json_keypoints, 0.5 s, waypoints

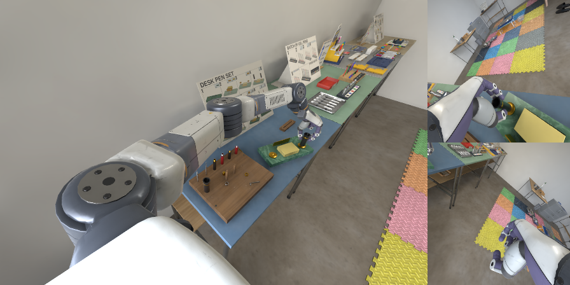R 470 -300 1012, 0 1 -100, 100 1 0, 11, tips 18 28 107, 18 66 108, 6 43 74, -10 40 66, -21 39 59. L 763 249 854, 2 -2 -100, -69 72 -3, 20, tips 16 -29 124, 24 -63 126, 7 -65 125, -10 -43 56, -22 -42 51. Head 51 43. Camera 102 64 1351, 46 56 -69, 78 -63 0
{"right": {"points": [469.8, -300.6, 1131.8, 454.0, -300.0, 1011.8, 485.3, -299.9, 1011.8], "thumb": [17.6, 28.3, 106.5], "index": [17.6, 65.9, 108.0], "middle": [6.1, 43.4, 73.9], "ring": [-9.7, 40.5, 65.8], "little": [-21.2, 38.9, 59.4]}, "left": {"points": [760.6, 251.5, 974.4, 749.4, 263.5, 853.9, 777.2, 234.4, 855.1], "thumb": [15.7, -28.9, 124.1], "index": [23.7, -63.5, 125.9], "middle": [7.0, -64.8, 125.4], "ring": [-10.4, -43.3, 55.7], "little": [-21.9, -41.8, 51.0]}, "head": [0.888, 0.756]}

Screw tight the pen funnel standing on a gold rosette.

{"right": {"points": [469.8, -301.0, 1131.7, 453.7, -300.4, 1011.8, 485.4, -300.2, 1011.7], "thumb": [17.7, 28.3, 106.6], "index": [17.5, 66.0, 108.0], "middle": [6.1, 43.5, 74.1], "ring": [-9.7, 40.5, 65.6], "little": [-20.7, 39.1, 58.9]}, "left": {"points": [763.0, 248.5, 975.7, 741.0, 258.8, 855.7, 784.9, 238.2, 855.7], "thumb": [14.9, -24.1, 123.7], "index": [23.7, -68.1, 125.2], "middle": [6.7, -68.6, 125.1], "ring": [-10.3, -40.1, 64.8], "little": [-21.2, -39.2, 57.9]}}
